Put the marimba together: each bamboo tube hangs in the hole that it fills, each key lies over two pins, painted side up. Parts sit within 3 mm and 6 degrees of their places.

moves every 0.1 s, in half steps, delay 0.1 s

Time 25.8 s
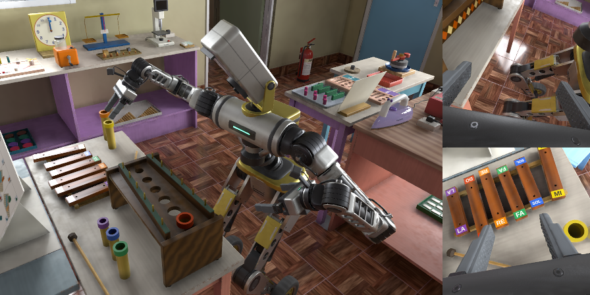C532 R396658561440575473458500591059e463658626 L541664446440552561570497571110e621683439

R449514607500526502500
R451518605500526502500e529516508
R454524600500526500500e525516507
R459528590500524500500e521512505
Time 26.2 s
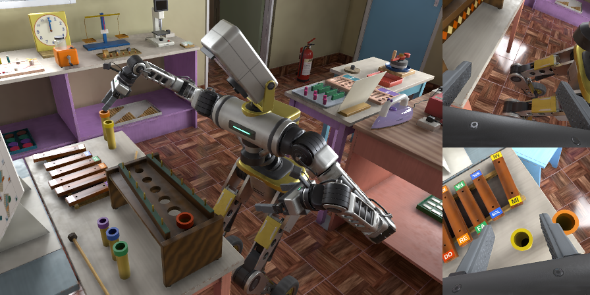C532 R386661584435575484476500597059e469661628 L541664446440552561570497571110e621683439

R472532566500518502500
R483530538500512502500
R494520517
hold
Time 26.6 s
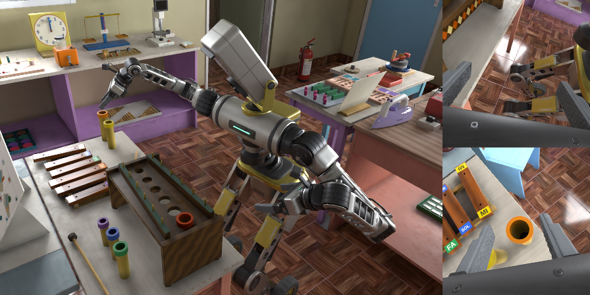C532 R380668596434574492488500599059e473663629 L541664446440552561570497571110e621683439

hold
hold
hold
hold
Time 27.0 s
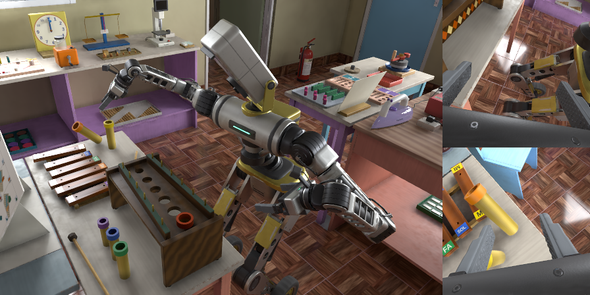C532 R380668596434574492488500599059e473663629 L541664446440552561570497571110e621683439

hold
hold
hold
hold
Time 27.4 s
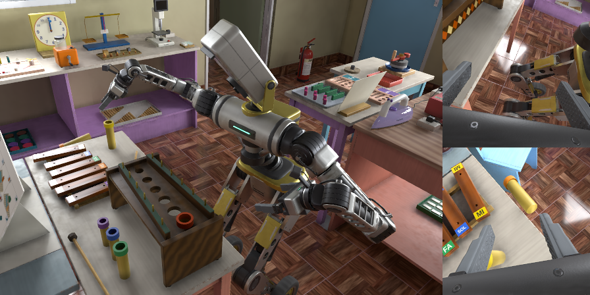C532 R380668596434574492488500599059e473663629 L541664446440552561570497571110e621683439

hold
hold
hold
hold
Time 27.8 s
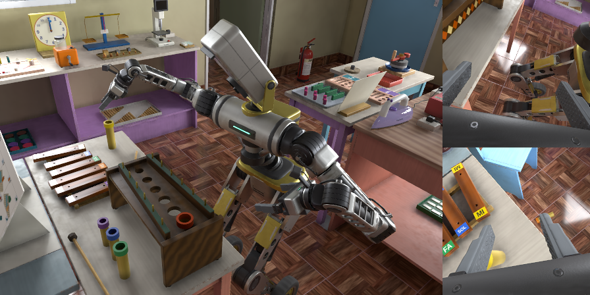C532 R380668596434574492488500599059e473663629 L541664446440552561570497571110e621683439

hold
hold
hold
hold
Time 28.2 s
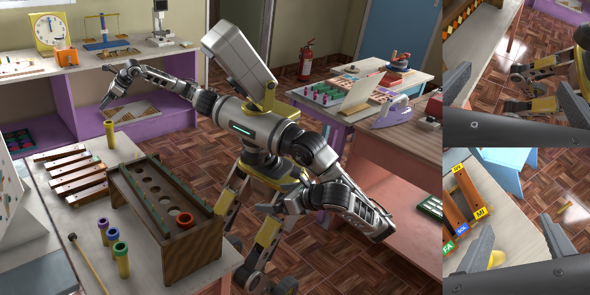C532 R380668596434574492488500599059e473663629 L541664446440552561570497571110e621683439

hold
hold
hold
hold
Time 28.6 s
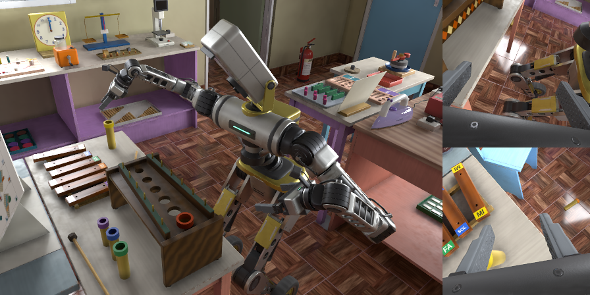C532 R380668596434574492488500599059e473663629 L541664446440552561570497571110e621683439

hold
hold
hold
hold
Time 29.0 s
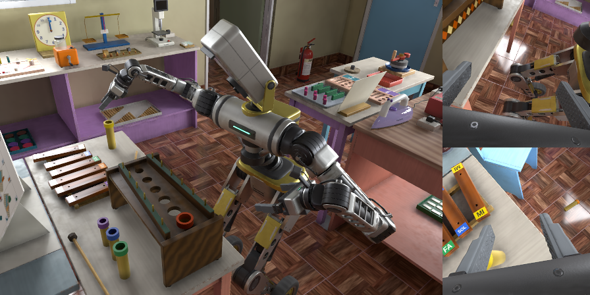C532 R380668596434574492488500599059e473663629 L541664446440552561570497571110e621683439

hold
R498482500
R501466494
R516466466500496500500
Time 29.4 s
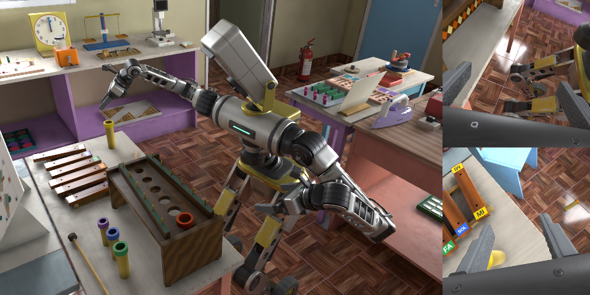C532 R380665596434574492488500599059e471661629 L541664446440552561570497571110e621683439

R530482436500494500500e485498496
R535506421500492500500e492502497
R533526425500492500500e500504500
R524536451500492500500e508504501
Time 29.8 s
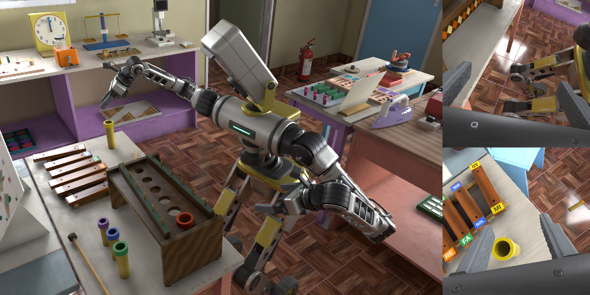C532 R386664583434574489483500599059e469661628 L541664446440552561570497571110e621683439

R513534474500494500500e512506502
R505522489
hold
hold
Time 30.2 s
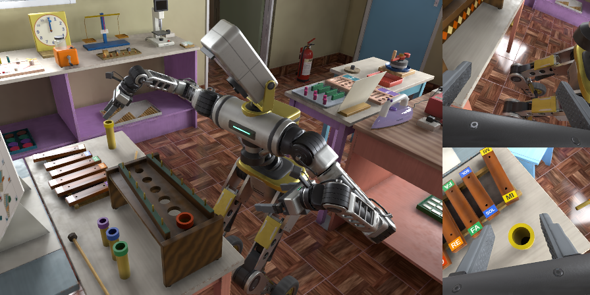C532 R389669577434574487480500598059e471662629 L541664446440552561570497571110e621683439

hold
hold
R500518502500500500497
R500536504
R500540504
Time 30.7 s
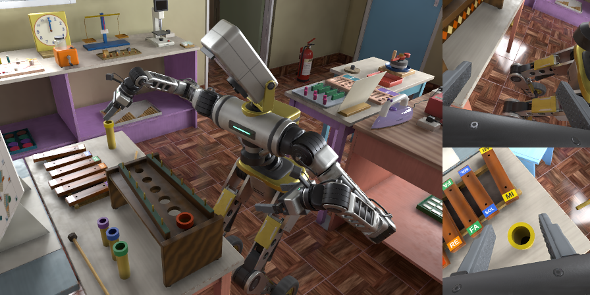C532 R389673578434574487480500598056e473662629 L541664446440552561570497571110e621683439

R500534500
R500528500e510510501
R502524500
R500514500
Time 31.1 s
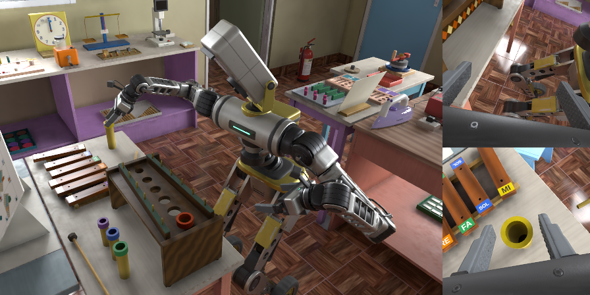C532 R389679578434574487480500598056e476664630 L541664446440552561570497571110e621683439

hold
hold
hold
R500500500500500498460
R500500500500500500460
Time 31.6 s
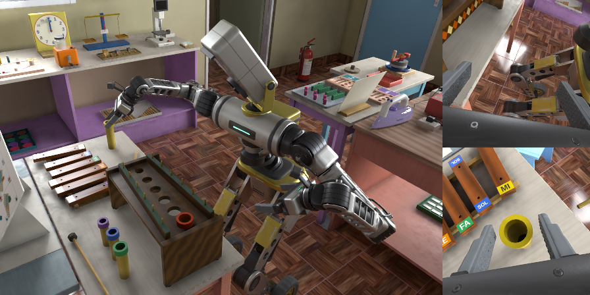C532 R389680578435574487480500598056e476664630 L541664446440552561570497571110e621683439

R500500500500500500460
R502500500500500500490
R500492500500500500490
R500476500500500500490
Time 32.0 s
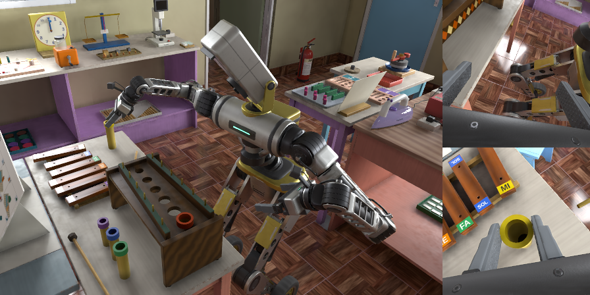C532 R389680578434574487480500598039e476664630 L541664446440552561570497571110e621683439

R503452494500498500500
R508432483500494500500e469492492
R518422466500492500500
R530420446500488500500
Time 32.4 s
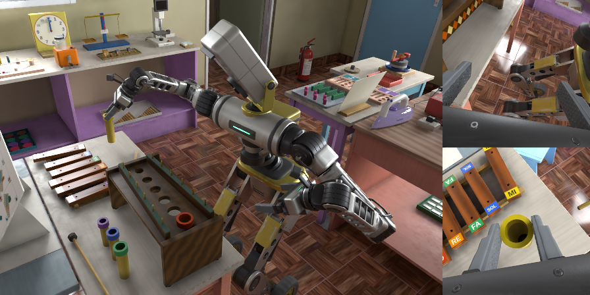C532 R391667574435574484477500597039e470661628 L541664446440552561570497571110e621683439

R540424429502486500500
R543428422500484500500
R544434418500484500500e429466466
R546436416500484500500
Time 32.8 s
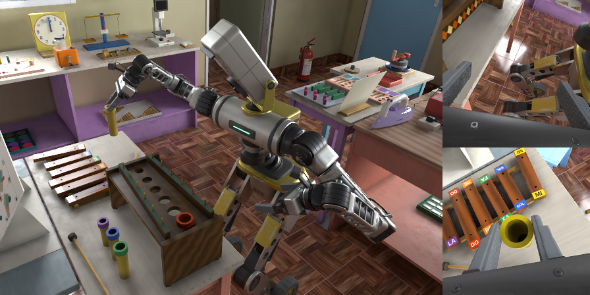C532 R400651558437575478466500594039e456654623 L541664446440552561570497571110e621683439

R548438413500484500500
R549444411500482500500
R551448409498482500500
R551452409498482500500
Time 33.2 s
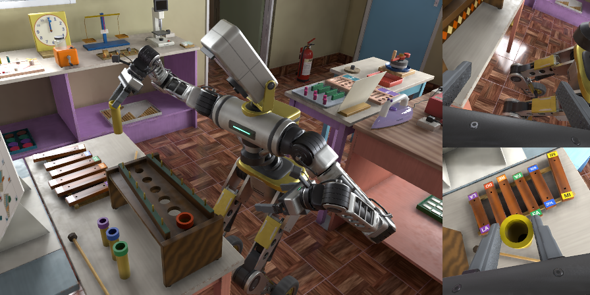C532 R410639540440574470455500589039e442643612 L541664446440552561570497571110e621683439

R553458407500484498500
R555464405500484498500
R554468403500482500500e462438422
R556474402500482500500e472438421
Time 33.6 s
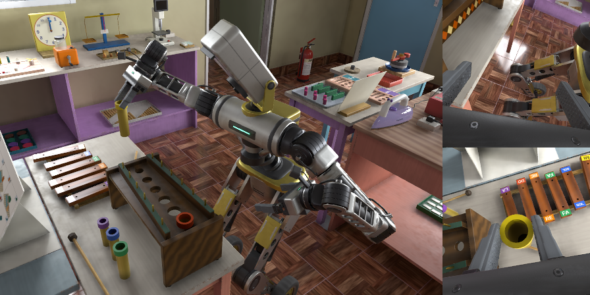C532 R422631519445575463444500583039e431630596 L541664446440552561570497571110e621683439

R558478400500482500500e478442418
R558484400498482500500
R556490400498482500500
R558496400498482500500
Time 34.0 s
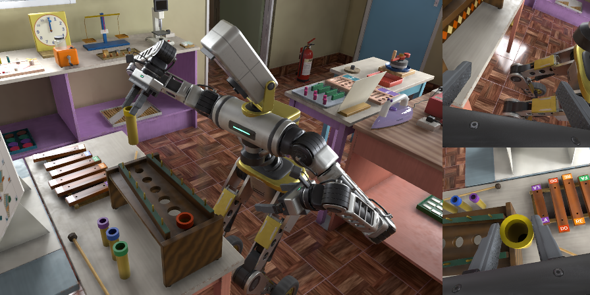C532 R434627498450575456434500575039e427619577 L541664446440552561570497571110e621683439

R558500400500480500500
R560502400500480500500
R558504400500482500500e511470412
R558506400498482500500
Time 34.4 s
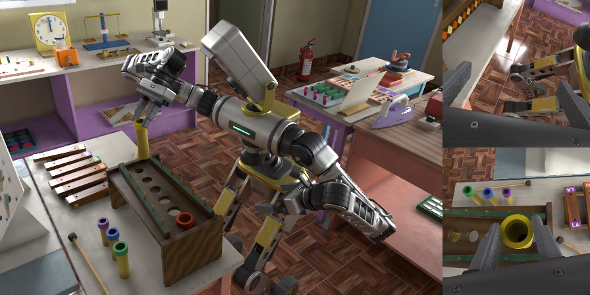C532 R447627477457575450424500565039e428612557 L541664446440552561570497571110e621683439

R558510400498482500500
R558516400500482500500
R555524407500482500500
R548536419498484500500
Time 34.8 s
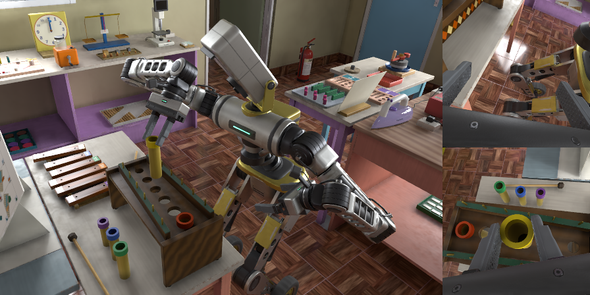C532 R460631456463575445417500555039e433609538 L541664446440552561570497571110e621683439

R533544443498488500500
R517544472
R505532491
R500516500500498500500
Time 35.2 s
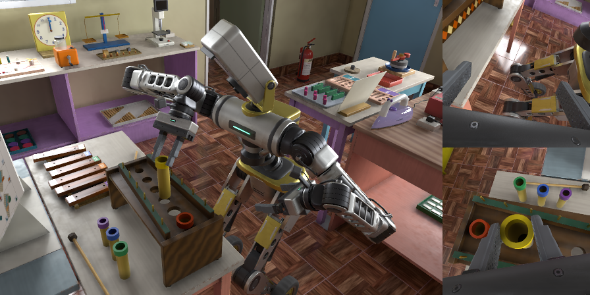C532 R464639448466574442414500551039e434613531 L541664446440552561570497571110e621683439

hold
hold
hold
R498506500
R498514500
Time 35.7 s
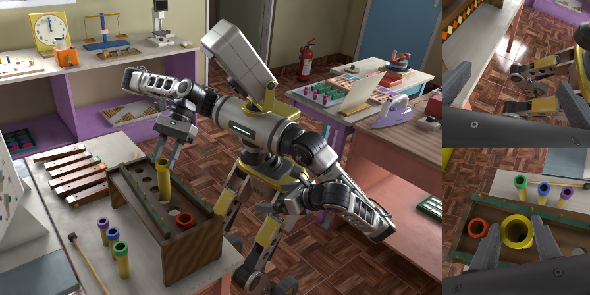C532 R464640448467575442413500550039e434613531 L541664446440552561570497571110e621683439

R498518500
R498518500
R498522502
R500528502
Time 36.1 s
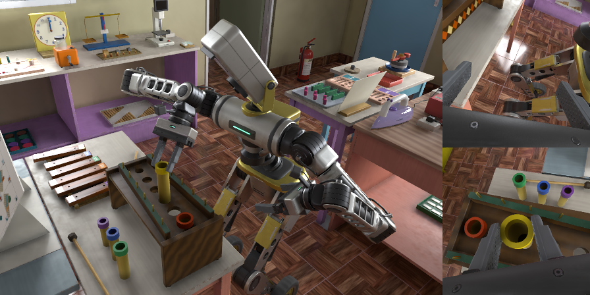C532 R464644448467575442413500550039e433615531 L541664446440552561570497571110e621683439

R500542500e496510500
R500558500
R500568500
R500568500
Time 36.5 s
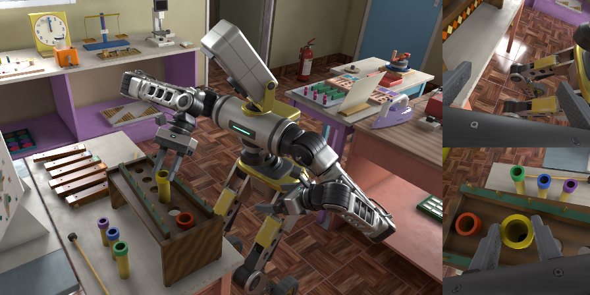C532 R464654448467575442413500550039e431620531 L541664446440552561570497571110e621683439

R500564500
R500556500
R500542500
R502526500
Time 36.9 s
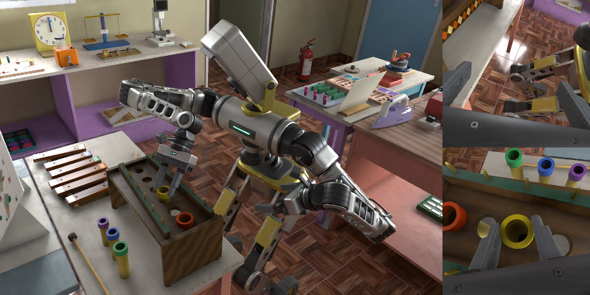C532 R464667448467575442413500550039e430626530 L541664446440552561570497571110e621683439

R502512502
R500504500
hold
hold
R500502500500502500515
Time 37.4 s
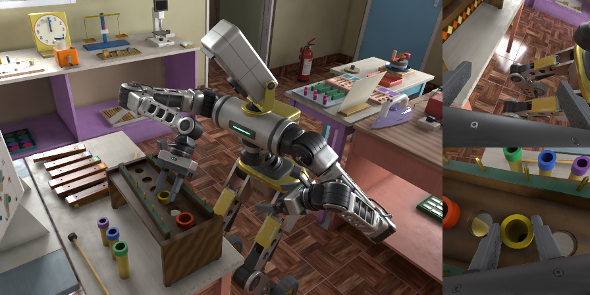C532 R464669448467574442413500550039e430626529 L541664446440552561570497571110e621683439

hold
hold
hold
R500498500
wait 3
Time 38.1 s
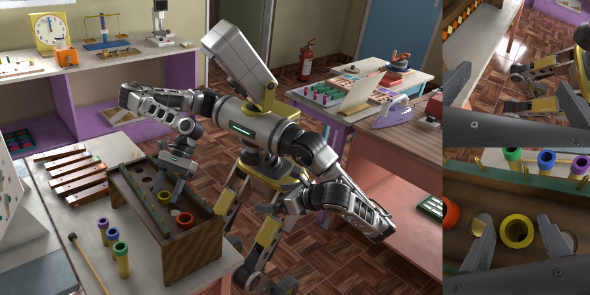C532 R464669448466574442414500551054e430626529 L541664446440552561570497571110e621683439

R500482500
R498460496500498500500
R488442481500490500500
R475438461502480500500
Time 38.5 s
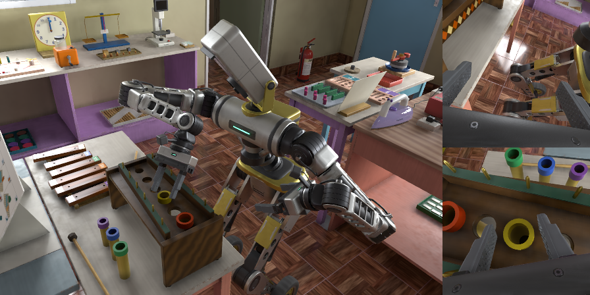C532 R463662447468574442412500548054e430624530 L541664446440552561570497571110e621683439

R460450436502472500500
R450470422502466498500e501508492
R445490414504464498500
R443502412502464500500
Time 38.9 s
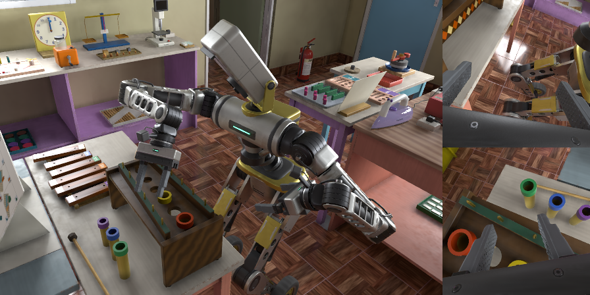C532 R453655431483576438404500527054e430625529 L541664446440552561570497572110e621683439

R445520414502466500500
R450538422502466500500
R460558434500470500500
R470570449500476500500
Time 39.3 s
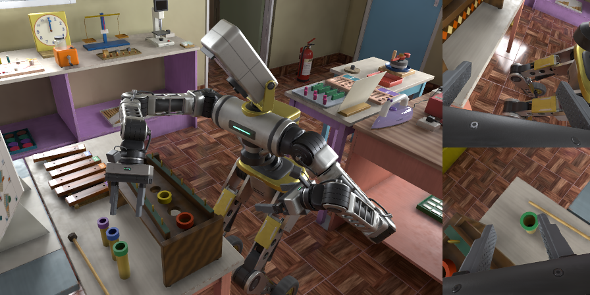C532 R443661415498577437400500503054e433633520 L541664446440552561570497572110e621683439

R482566470500482500500
R492548485500488500500
R498526496
hold
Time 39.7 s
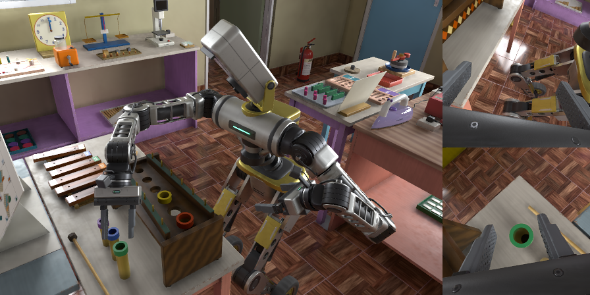C532 R440672411505578437400501493054e435640517 L541664446440552561570497571110e621683439

hold
hold
R498518502
R498534502502502502500
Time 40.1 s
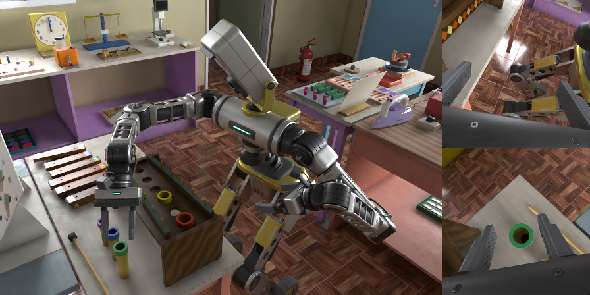C532 R440673411504577437400500494054e434641517 L541664446440552561570497571110e621683439

R498540502
R502532502
R500530502
R500524500
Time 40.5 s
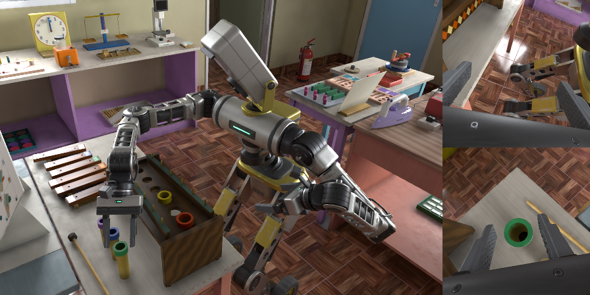C532 R440681411503578438400500495054e434644517 L541664446440552561570497571110e621683439

R500514500
hold
hold
hold
R500500500500500500460
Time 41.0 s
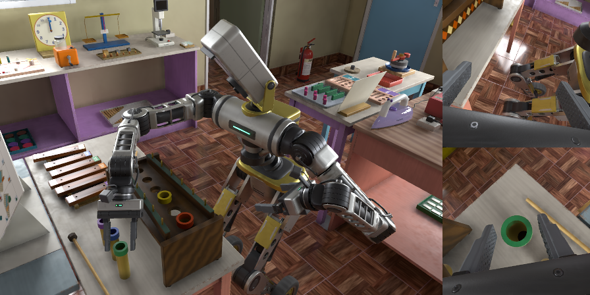C532 R440683411503578438400500495054e434645517 L541664446440552561570497571110e621683439

R500500500500500500460
R500500500500500500463
hold
R500492500
R500476500
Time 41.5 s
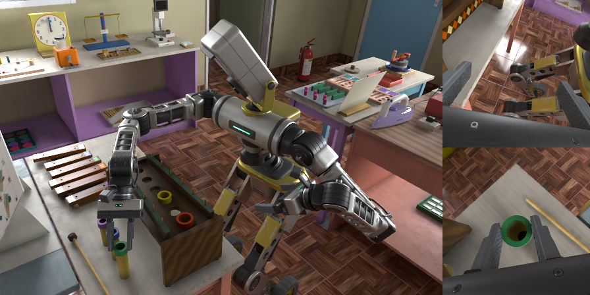C532 R440682411503578438400500495036e434645517 L541664446440552561570497571110e621683439

R502450502
R502428504500498500500
R505410511
R507400521500496500500
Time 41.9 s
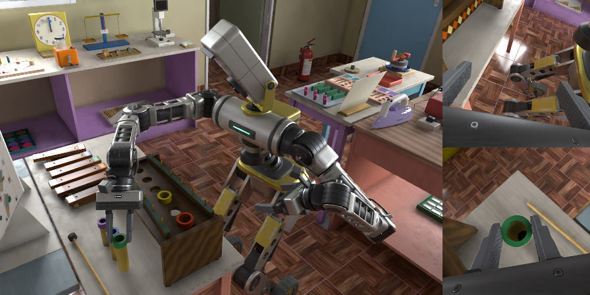C532 R440671412504578438400500494036e434638518 L541664446440552561570497571110e621683439

R510392529
R512390533500496500500
R515394536500494500500
R515398542500494500500
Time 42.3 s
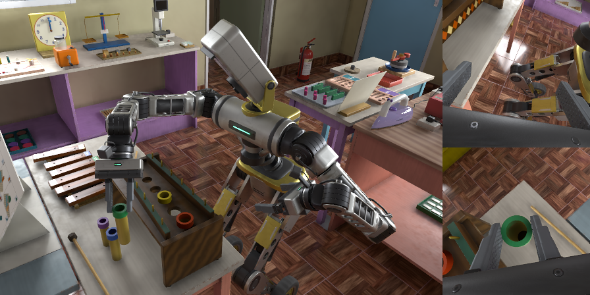C532 R443648418505578438400500491036e434627521 L541664446440552561570497571110e621683439

R519404552500494500500
R522412564500494500500
R526436579500494500500
R532468595500494500500
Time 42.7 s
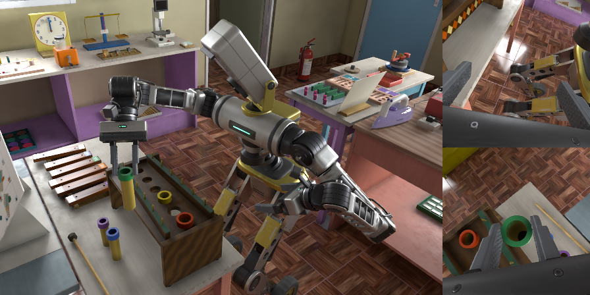C532 R447628430508578438401499487036e432619529 L541664446440552561570497571110e621683439

R535498602502492500500
R537520604502492500500e468512587
R533544591502492498500
R525564571
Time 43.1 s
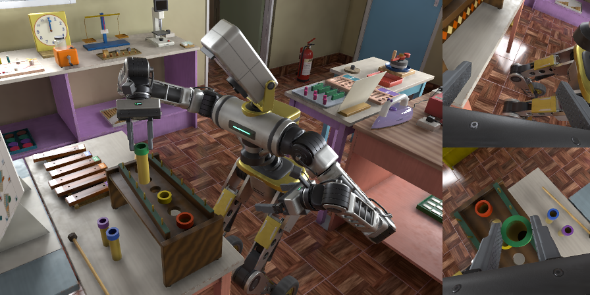C532 R454628452510578438402499482036e425622547 L541664446440552561570497571110e621683439

R515570542502496498500
R506560519
R500540504500498500500
hold
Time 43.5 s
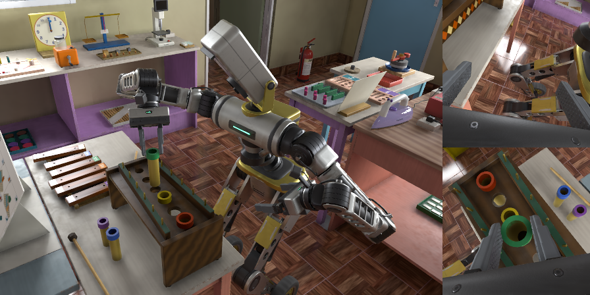C532 R457641460513578439402500479036e423628554 L541664446440552561570497571110e621683439

R500504500
hold
hold
R500506500502500500500
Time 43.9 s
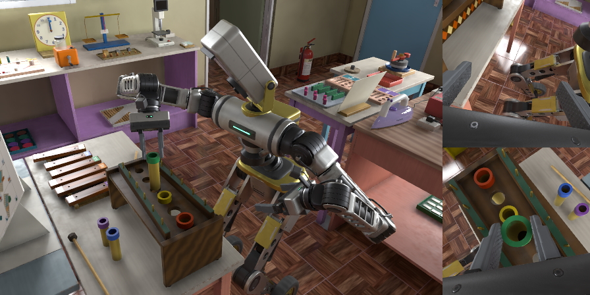C532 R457642460513578439402500479036e423629554 L541664446440552561570497571110e621683439

R502512498
R502516498
R500518500
R500520500500502500500
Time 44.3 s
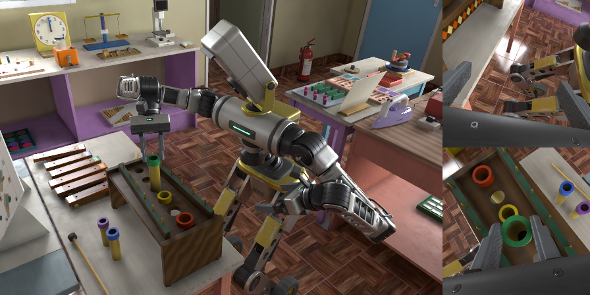C532 R457646460513578439402500479036e422630554 L541664446440552561570497571110e621683439

R500524500
R500536500
R500552500
R500562500
